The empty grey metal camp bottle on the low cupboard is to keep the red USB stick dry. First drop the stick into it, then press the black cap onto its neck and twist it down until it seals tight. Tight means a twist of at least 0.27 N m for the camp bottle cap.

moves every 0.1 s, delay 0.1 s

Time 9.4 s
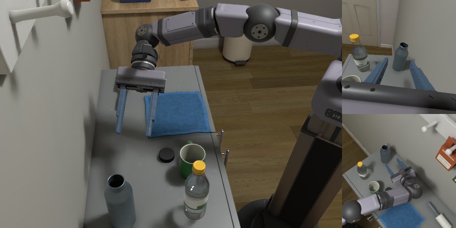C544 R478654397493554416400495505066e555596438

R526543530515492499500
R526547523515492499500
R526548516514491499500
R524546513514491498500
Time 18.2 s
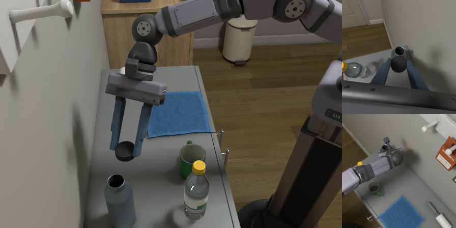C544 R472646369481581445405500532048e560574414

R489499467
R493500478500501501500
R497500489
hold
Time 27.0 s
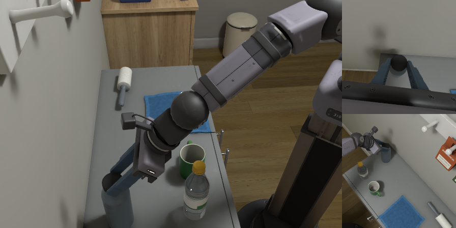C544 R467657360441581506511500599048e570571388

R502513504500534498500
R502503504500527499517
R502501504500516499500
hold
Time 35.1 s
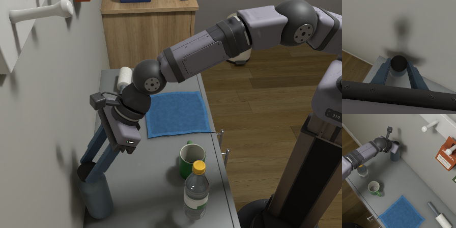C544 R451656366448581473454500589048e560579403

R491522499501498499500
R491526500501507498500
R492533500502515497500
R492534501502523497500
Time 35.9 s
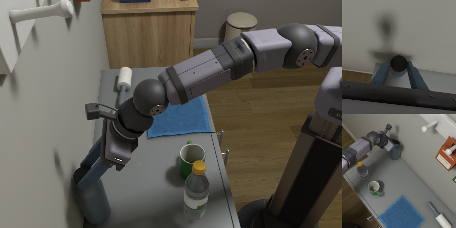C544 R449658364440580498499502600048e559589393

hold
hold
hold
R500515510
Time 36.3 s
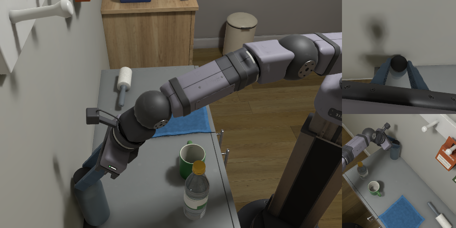C544 R449658364440580502506502600048e559592391

R509499510
R521495503502502497500
R532494492
R536496486
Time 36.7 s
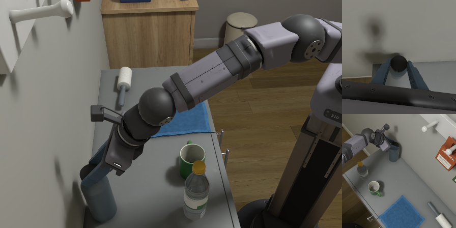C544 R456656365441581505508500600048e565577391

R534502488
R522506493
R508505498500500499519
R501504500
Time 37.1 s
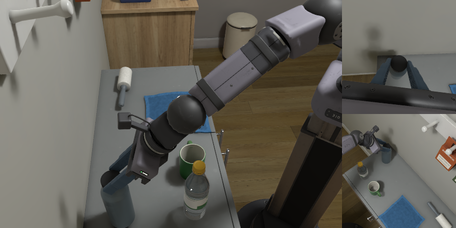C544 R466657361441581505508500600057e570570390

hold
hold
hold
hold
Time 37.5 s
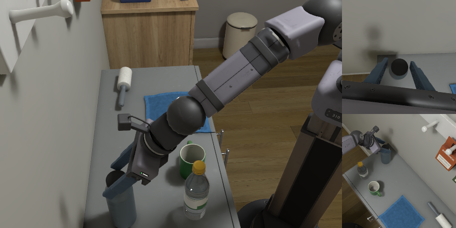C544 R466658362442581505508500600067e569570390

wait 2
R505494499
R510487499
R518478501
R524474503
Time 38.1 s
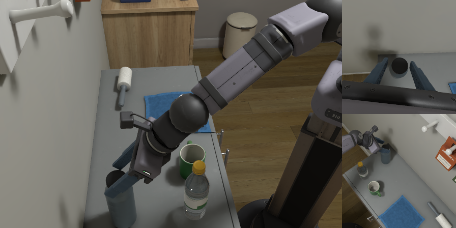C544 R469654361442581505508500600067e573564391

R528472505
R528476506
R522482506
R515488505
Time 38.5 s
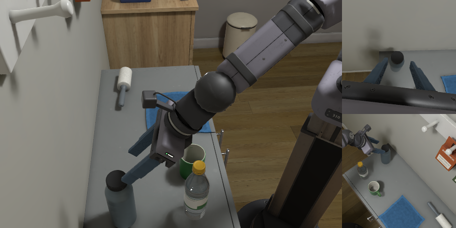C544 R480643364441581505508500600067e583552394

R507495503
R502499501
hold
hold
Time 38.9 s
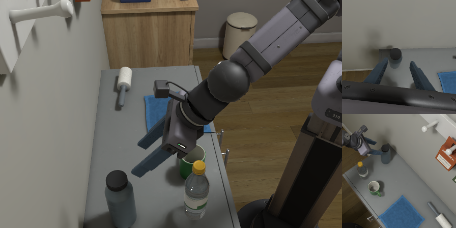C544 R483641365442581505508500600067e584551395

hold
hold
hold
hold
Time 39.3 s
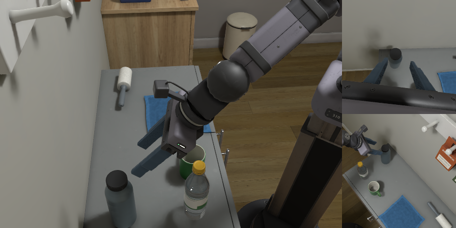C544 R483641365442581505508500600067e584551395

hold
hold
hold
hold
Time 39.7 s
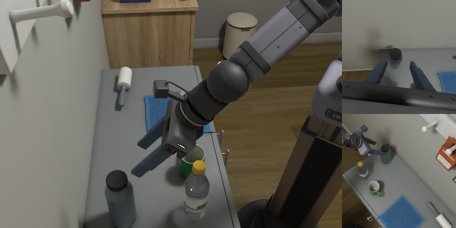C544 R483641365442581505508500600067e584551395

done
